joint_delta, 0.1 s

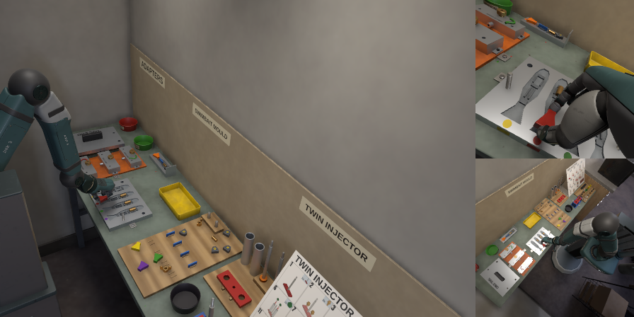R joints 67 35 138 -34 29, 256 -394 47, 31 0 -95, 0 -100 0, 15, tips 15 28 125, 15 69 125, 6 45 63. Torso joints 628. Base. Camera -911 -82 1069, 64 -52 -57, -57 -81 12

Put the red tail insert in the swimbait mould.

R500517496486500486t501510498i501490498m500500500 B500500500
